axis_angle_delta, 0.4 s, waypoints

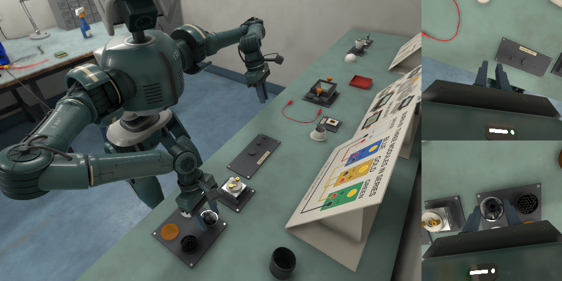R 460 -207 51, 33 2 -94, 5 -100 -1, 48. L 353 272 159, 34 5 -94, 14 -99 0, 18. Base. Camera 714 -489 671, -48 58 -66, 79 62 -3

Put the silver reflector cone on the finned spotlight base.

right position: -1.9 4.3 4.7; rotation: 0.01 0.00 1.00 6.2; gripper: 4.6
left position: 0.0 0.0 0.0
base: 0.0 0.0 0.0
